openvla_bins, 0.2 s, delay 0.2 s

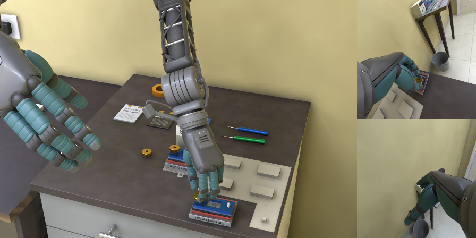R -110 2 573, 69 55 47, 25 43 -87, 96, tips 15 -12 123, 21 106 124, 4 106 125, -13 107 122. L 44 151 1061, -1 85 53, -47 -47 75, 26, tips 14 -26 125, 24 -67 125, 6 -67 125, -10 -40 66. Base. Camera 1547, -1 -85 -53

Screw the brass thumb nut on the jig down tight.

128 128 128 128 128 128 255 128 128 128 128 128 128 128 128 128 128 128 128 128 128 128 128 66 90 71 128 128 128 128 128 128 128 128 128 128 128 128 128 128 128
